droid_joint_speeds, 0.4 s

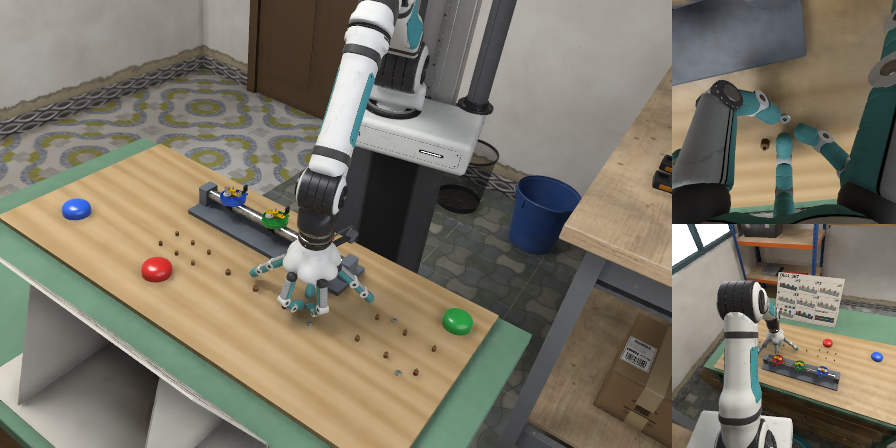R joints -2 39 102 0 39 -8, 601 20 21, 0 0 -100, 99 17 0, 21, tips 0 -19 133, 113 -36 129, 11 15 133, -10 15 133, -113 -37 129. Torso joints 602. Base. Camera 1396 268 812, -78 -21 -58, -34 93 12

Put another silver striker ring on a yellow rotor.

[0.00, 0.04, 0.00, 0.00, -0.04, 0.00, 0.87, 0.000, 0.000, 0.000, 0.000, 0.000, 0.000, 0.000, 0.000, 0.000, 0.000, 0.000, 0.000, 0.000, 0.000, 0.000, 0.000, 0.000, 0.000, 0.000]
